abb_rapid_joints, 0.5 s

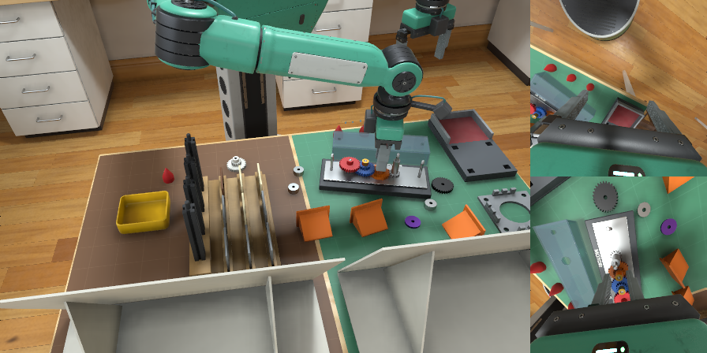R joints 98 14 -106 83 -80 77 12, 624 -2 63, -1 0 -100, 82 -58 0, 28. L joints 91 54 -80 126 97 -98 73, 451 218 153, 0 0 -100, 0 100 0, 110. Torso joints 521. Camera 1158 -494 673, -67 29 -68, 43 90 -5
T_ROB_R: MoveAbsJ [98.5,13.8,-106.3,82.8,-79.8,77.2,12.0], vmax, fine, tool0;
T_ROB_R: g_MoveTo 28.3;
T_ROB_L: MoveAbsJ [91.1,53.9,-80.4,126.5,96.8,-98.0,73.1], vmax, fine, tool0;
T_ROB_L: g_MoveTo 110.0;
Set_torso [520.9];

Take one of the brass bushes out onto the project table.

T_ROB_R: MoveAbsJ [98.3,13.8,-106.5,83.0,-80.3,76.8,12.2], vmax, fine, tool0;
